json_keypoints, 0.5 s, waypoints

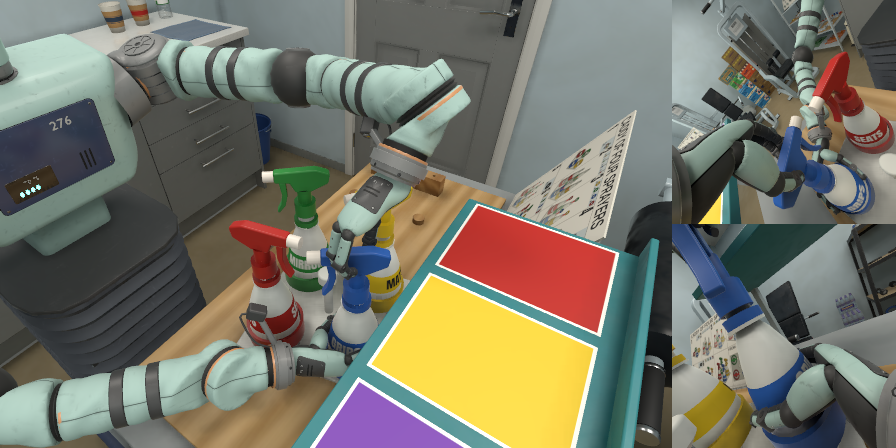R 605 123 70, 1 97 -24, 100 -1 1, 68, tips 18 2 104, 22 82 105, 7 81 105. L 609 112 243, 1 0 -100, 13 99 0, 24, tips 15 -22 104, 20 -61 105, 5 -57 104. Base. Camera 792 -189 607, -44 61 -66, 82 57 -2
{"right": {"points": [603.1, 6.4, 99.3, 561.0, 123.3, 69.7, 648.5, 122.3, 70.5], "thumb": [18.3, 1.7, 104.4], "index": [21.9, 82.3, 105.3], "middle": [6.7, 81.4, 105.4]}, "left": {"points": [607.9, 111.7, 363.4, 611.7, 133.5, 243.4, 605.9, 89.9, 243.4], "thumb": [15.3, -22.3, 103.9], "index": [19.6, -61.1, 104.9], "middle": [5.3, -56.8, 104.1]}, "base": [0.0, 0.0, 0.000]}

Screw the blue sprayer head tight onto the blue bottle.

{"right": {"points": [603.6, 7.6, 92.3, 568.3, 124.3, 63.1, 640.8, 123.6, 62.9], "thumb": [15.8, 37.6, 99.4], "index": [19.0, 65.5, 107.2], "middle": [4.7, 63.3, 103.7]}, "left": {"points": [609.6, 114.0, 385.8, 598.4, 134.8, 266.0, 621.0, 95.1, 265.7], "thumb": [15.4, -21.1, 104.2], "index": [19.8, -62.7, 105.0], "middle": [5.3, -57.6, 104.1]}}
